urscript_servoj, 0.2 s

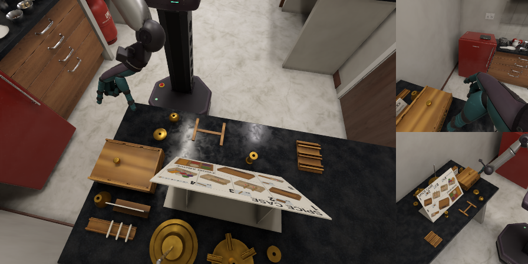R joints 18 59 47 100 77 -76 1, 618 6 228, 55 -1 -84, -1 -100 1, 72, tips 15 -12 123, 15 106 124, 7 44 74, -10 40 66, -21 39 60. Torso joints 792. Base. Camera 894 329 699, -44 -9 -90, -20 98 0
servoj([0.3220, 1.0353, 0.8173, 1.7378, 1.3370, -1.3215, 0.0175])
rq_move(64)
set_thumb([0.015, -0.012, 0.123])
set_index([0.015, 0.106, 0.124])
set_middle([0.007, 0.044, 0.074])
set_ring([-0.010, 0.040, 0.066])
set_little([-0.021, 0.039, 0.060])
set_torso([0.792])
set_base([0.000, 0.000, 0.0000])

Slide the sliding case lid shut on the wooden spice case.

servoj([0.3268, 1.0249, 0.8200, 1.7663, 1.3421, -1.3256, 0.0331])
set_index([0.015, 0.105, 0.124])
set_ring([-0.010, 0.041, 0.066])
set_base([0.000, 0.000, -0.0002])
